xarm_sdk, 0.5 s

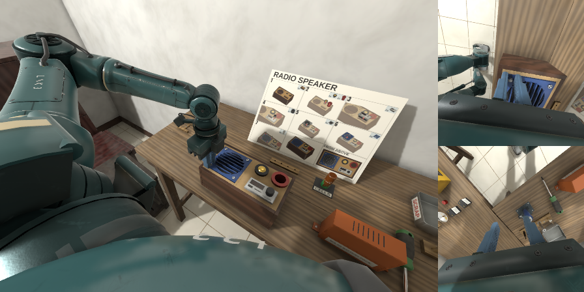R 334 -435 1063, 1 0 -100, 36 93 1, 49. L 341 275 915, 1 0 -100, 100 -2 1, 14. Base. Head 37 45. Camera 94 49 1317, 56 43 -71, 61 -80 0
right.set_servo_cartesian([334.2, -435.2, 1063.1, 179.6, 0.3, 158.7])
right.set_gripper_position(377)
left.set_servo_cartesian([341.5, 274.5, 914.6, 179.6, 0.1, 89.0])
left.set_gripper_position(107)
base.move(0.0, 0.0, 0.0)
head.move(37.3, 45.0)

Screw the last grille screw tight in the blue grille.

right.set_servo_cartesian([334.3, -435.0, 1063.2, 179.6, 0.3, 158.7])
left.set_servo_cartesian([336.8, 271.5, 914.4, 180.1, 0.1, 155.5])
left.set_gripper_position(98)
base.move(0.0, -0.1, 0.0)
